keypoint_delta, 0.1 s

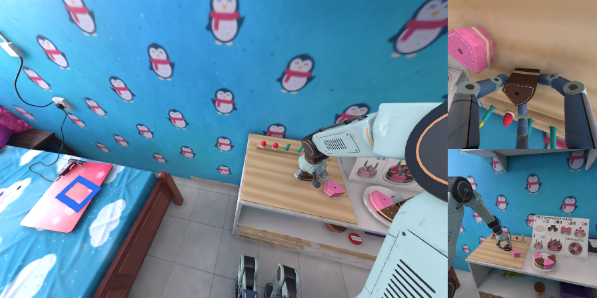R 376 575 347, 33 93 14, -75 17 64, 58, tips 0 -36 146, 32 19 146, -32 19 146. Base. Camera 615, 0 77 64, 100 0 0

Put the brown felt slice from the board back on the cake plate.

R502489500489503510511497490t500503499i496498499m504497499 B500500500
